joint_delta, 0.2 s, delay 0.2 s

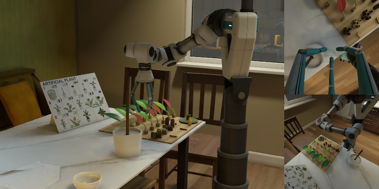R joints 42 48 -50 116 -118 105 69, 394 -178 184, -1 -3 -100, -97 26 0, 37, tips 0 -25 200, 22 13 200, -21 12 199. Torso joints 466. Base. Camera 656 1736 698, -13 -97 -22, -99 13 1

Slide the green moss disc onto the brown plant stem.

R448660472577532434325500t500500500i500500500m500500500 B500500500
